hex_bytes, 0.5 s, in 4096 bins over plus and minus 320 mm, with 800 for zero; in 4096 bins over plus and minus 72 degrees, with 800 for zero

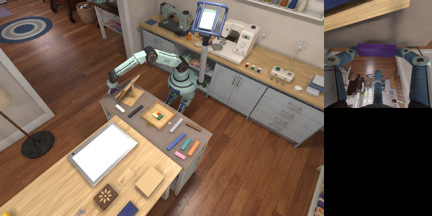R -481 1203 1186, -32 90 29, -92 -22 -33, 81, tips 0 -57 146, 43 27 146, -33 19 145. Base. Camera 2126, 0 79 62, 100 0 0

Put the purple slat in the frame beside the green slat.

84081A4977918476EF887800800800800800800800800800800800800
